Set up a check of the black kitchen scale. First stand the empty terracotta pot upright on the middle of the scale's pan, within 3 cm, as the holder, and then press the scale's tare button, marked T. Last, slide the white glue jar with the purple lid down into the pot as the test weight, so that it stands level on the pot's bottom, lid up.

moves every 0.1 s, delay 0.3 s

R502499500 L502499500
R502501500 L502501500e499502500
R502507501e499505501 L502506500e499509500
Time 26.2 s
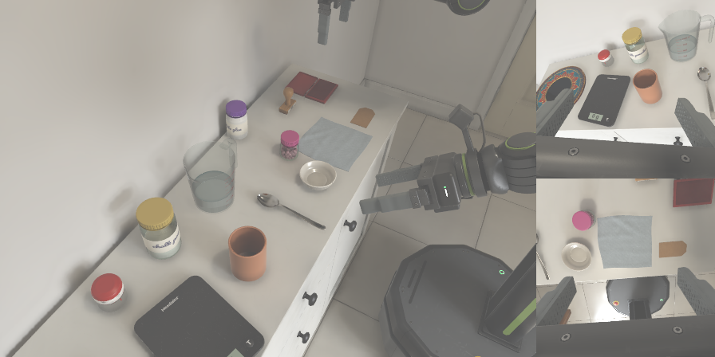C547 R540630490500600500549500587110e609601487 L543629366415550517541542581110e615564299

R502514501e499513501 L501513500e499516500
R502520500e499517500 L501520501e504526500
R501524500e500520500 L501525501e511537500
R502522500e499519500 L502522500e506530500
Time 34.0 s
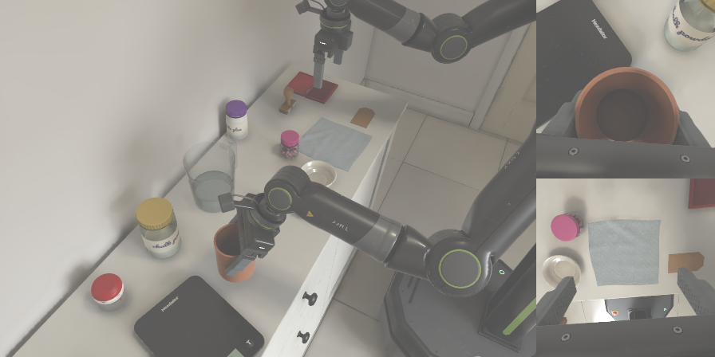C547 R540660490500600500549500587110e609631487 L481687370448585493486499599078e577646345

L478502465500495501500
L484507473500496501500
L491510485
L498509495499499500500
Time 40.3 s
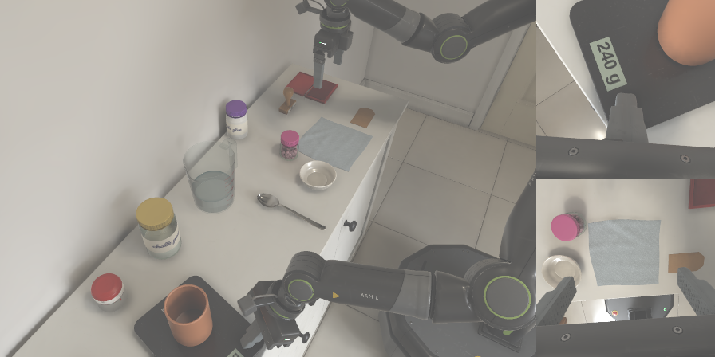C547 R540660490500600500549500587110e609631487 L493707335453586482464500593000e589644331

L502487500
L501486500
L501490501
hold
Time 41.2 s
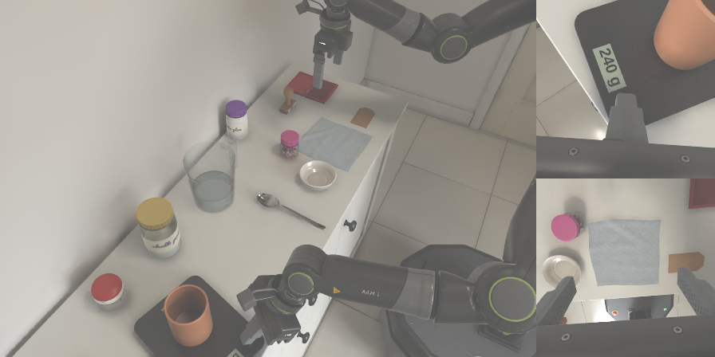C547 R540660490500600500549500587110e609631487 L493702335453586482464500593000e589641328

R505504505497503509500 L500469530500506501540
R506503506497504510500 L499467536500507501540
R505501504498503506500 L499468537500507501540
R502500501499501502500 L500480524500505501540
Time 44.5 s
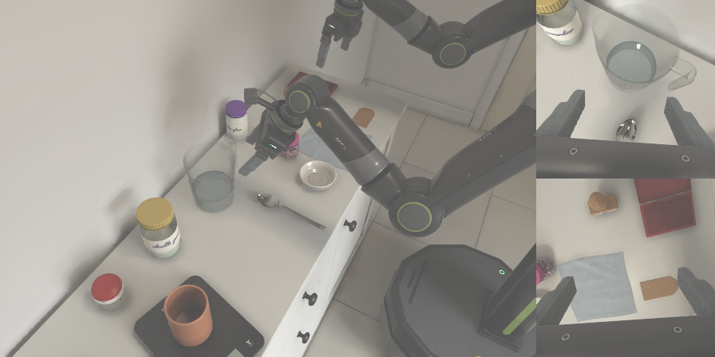C547 R546663515486599506563504578110e617643499 L490669424445583507511499599086e573657381

L501497552500507502500
L501498551500508502500
L501500552501509501500
L501502552501509501500
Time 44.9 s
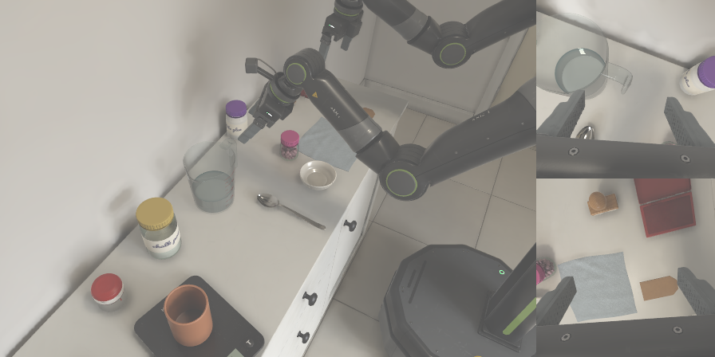C547 R546663515486599506563504578110e617643499 L490668447445582513521499598086e573655401

L500505551501508502500
L498509548500507502500
L494514539500506501500
L492516528501504501500
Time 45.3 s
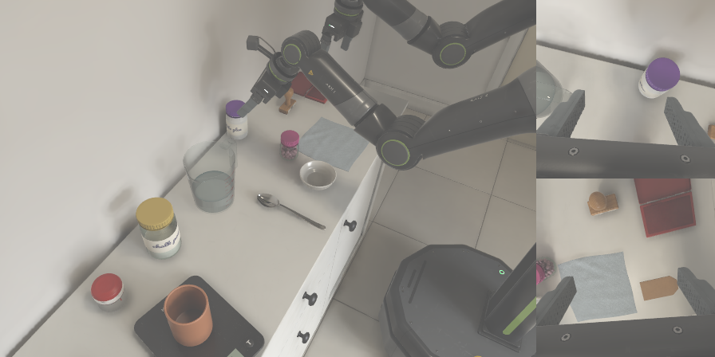C547 R546663515486599506563504578110e617643499 L489669473446581521535500594086e573650417

L493514515
L495509505
L498503500
L500500499500500500500
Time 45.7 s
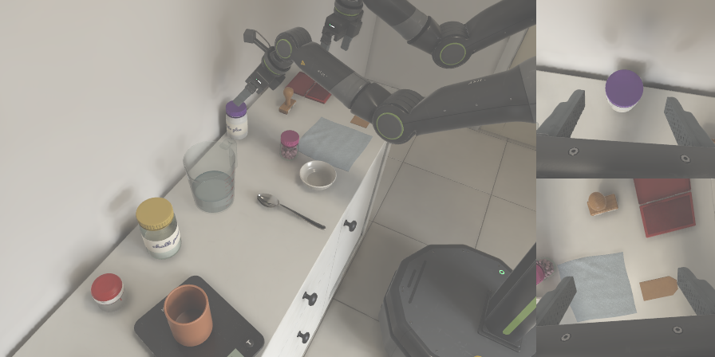C547 R546663516486599506563504578110e617643499 L486675489446581525543500590086e572642428

L501499499
hold
hold
hold
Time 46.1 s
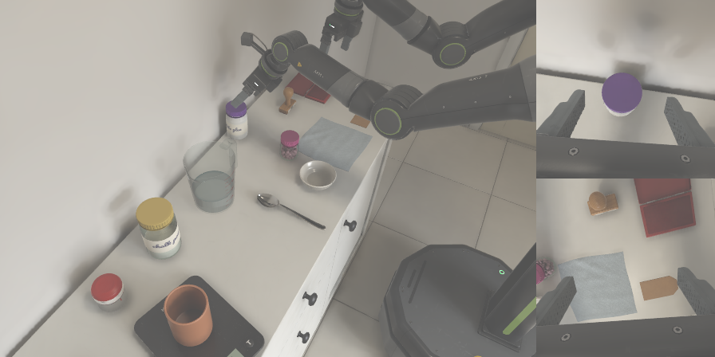C547 R546663515486599506563504578110e617643499 L485677490446581525543500590086e571640429

R501499499
hold
R501499499
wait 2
L497506500
L493513502
L491516503500499499500
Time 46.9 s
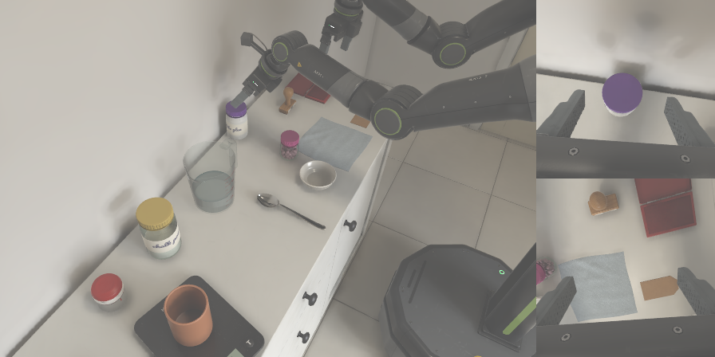C547 R546663515486599506563504578110e617643498 L485677490446580525543500590086e571640429

L491517502
L493514501
L497509500
L500503500
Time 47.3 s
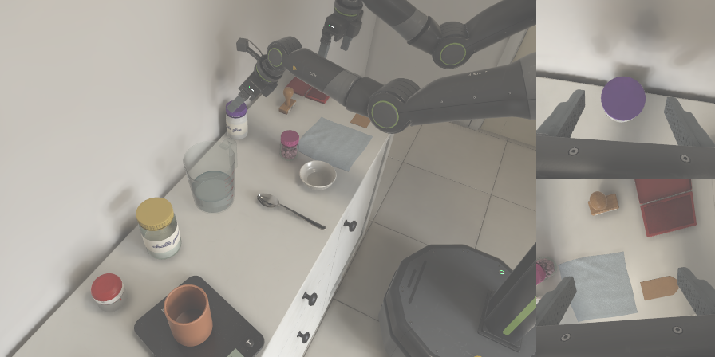C547 R546663515486599506563504578110e617643498 L481683491447581525542500591086e568635431

hold
hold
L504497498500500500460
L504498498500500500460
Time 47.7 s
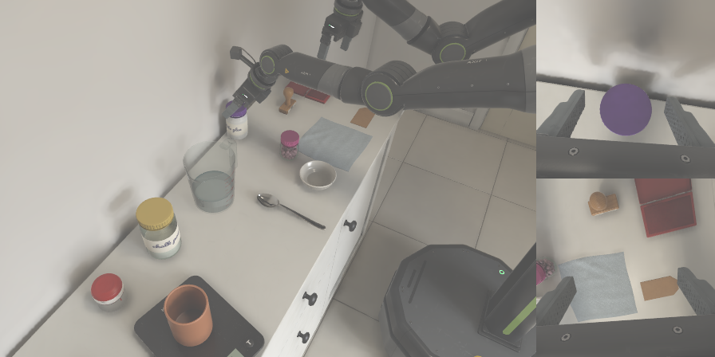C547 R546663515486599506563504578110e617643498 L478688492447581525542500591086e564628434

L504498498500500500460
L504497498500500500460
L504498498500500500460
L503498498500500500490
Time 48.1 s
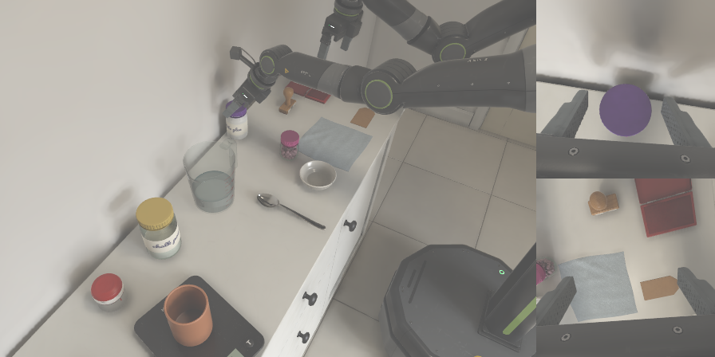C547 R546663515486599506563504578110e617643498 L478688492447581525542500591072e564628434

L503498498500500500490
L503498498500500500490
hold
hold
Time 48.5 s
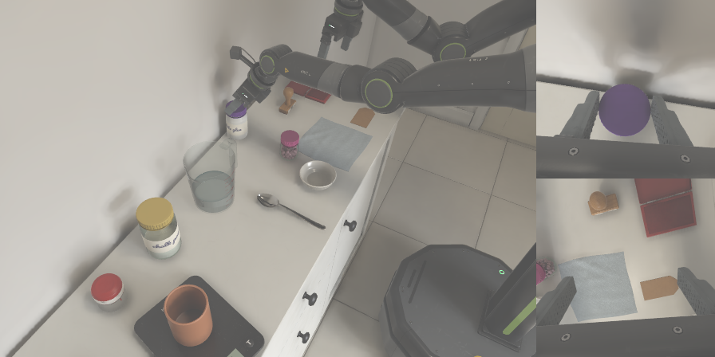C547 R546663515486599506563504578110e617643498 L478688492447581525542500591055e564627434

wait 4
L504489497500499501500
L505479496500498501500
L507468494500497500500
L510462488500495500500
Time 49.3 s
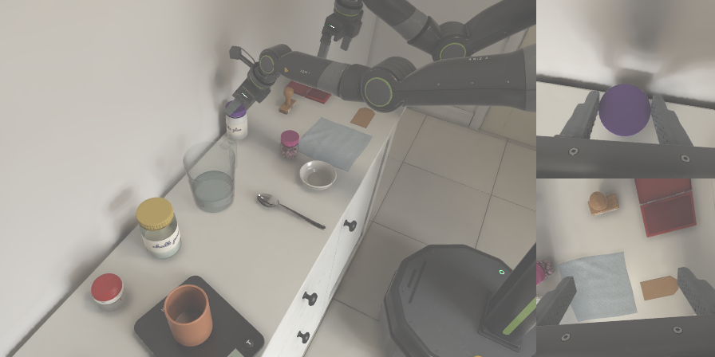C547 R546663515486599506563504578110e617643498 L478688492447581525542500591055e564627434

L516466476500494501500
L521475465500494501500
R501499499 L523482457500494500500
L524486454500494500500
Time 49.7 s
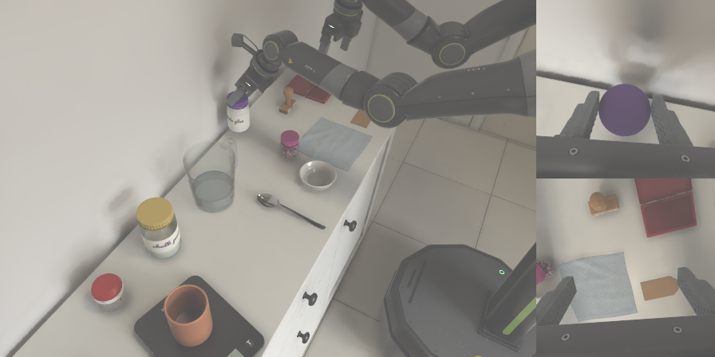C547 R545663515486599506563504578110e617643498 L480676489446581521537500593055e567635430

L524488453500494500500
L524488452500494500500
L523487451500493500500
L520488450500493500500
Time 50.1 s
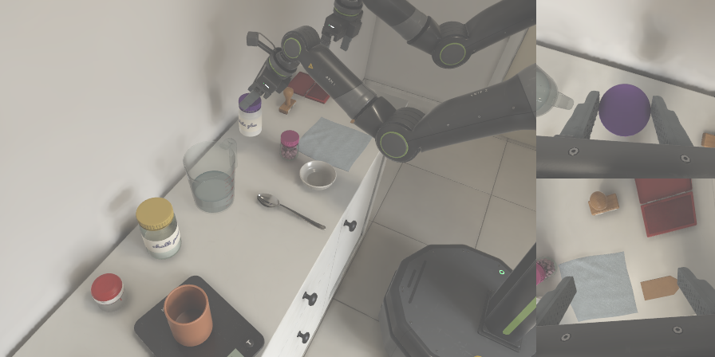C547 R545663515486599506563504578110e617643498 L490668471444581517528500596055e574650419

L515488449499493500500
L511488448499493500500
L505489447500493500500
L500490446500493500500
